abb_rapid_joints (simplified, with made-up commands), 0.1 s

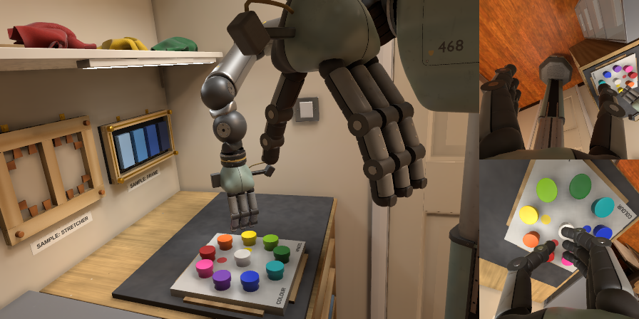R joints 44 90 -71 125 -67 -15 51, 308 -431 999, -1 0 -100, 32 95 0, 10, tips 0 -15 144, 23 13 146, 0 13 146, -23 13 146. L joints 125 6 -110 97 -70 32 -90, 486 -23 1264, 0 0 -100, 0 -100 0, 126, tips 0 76 145, 23 -74 147, 0 -74 147, -23 -74 147. Torso joints 922. Base. Camera 723 175 1357, -56 -79 -27, -80 60 -9
T_ROB_R: MoveAbsJ [43.6,90.2,-71.0,125.4,-67.1,-15.2,50.7], v10, fine, tool0;
T_ROB_R: g_MoveTo 10.2;
T_ROB_R: Set_thumb [0.0,-15.2,144.5];
T_ROB_R: Set_index [23.0,12.6,146.1];
T_ROB_R: Set_middle [0.0,12.7,145.8];
T_ROB_R: Set_ring [-23.0,12.7,146.1];
T_ROB_L: MoveAbsJ [124.8,6.2,-109.6,96.7,-70.5,32.5,-89.8], v10, fine, tool0;
T_ROB_L: g_MoveTo 126.1;
T_ROB_L: Set_thumb [0.0,75.7,144.9];
T_ROB_L: Set_index [23.0,-74.0,146.6];
T_ROB_L: Set_middle [0.0,-74.0,146.6];
T_ROB_L: Set_ring [-23.0,-74.0,146.6];
Set_torso [921.6];
Set_base [0.0,0.0,0.0];

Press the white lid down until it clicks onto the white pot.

T_ROB_R: MoveAbsJ [44.4,99.4,-72.4,129.1,-64.1,-11.2,46.8], v400, fine, tool0;
T_ROB_R: g_MoveTo 33.7;
T_ROB_R: Set_thumb [0.0,-28.3,145.0];
T_ROB_R: Set_index [23.0,25.7,146.6];
T_ROB_R: Set_middle [0.0,25.8,146.4];
T_ROB_R: Set_ring [-23.0,25.8,146.6];
T_ROB_L: MoveAbsJ [124.9,5.9,-109.7,96.1,-70.6,32.8,-90.1], v30, fine, tool0;
Set_torso [919.5];
Set_base [-0.3,0.3,0.0];
